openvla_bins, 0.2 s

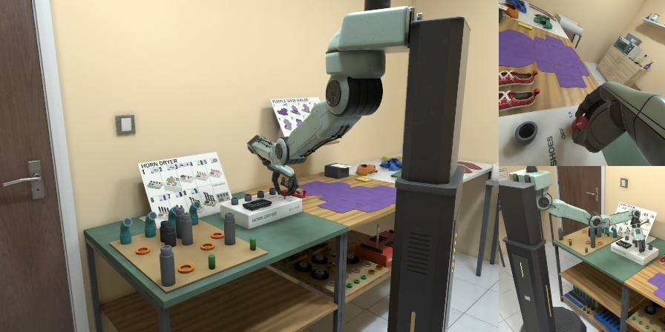R 162 118 1735, 2 95 32, 100 0 -7, 24, tips 19 35 148, 31 78 150, 7 78 149, -13 52 68. Base. Camera 584, -2 -98 -21

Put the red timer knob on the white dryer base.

128 134 129 128 128 128 19 128 128 128 128 128 128 128 128 128 128 128 128 128 128 128
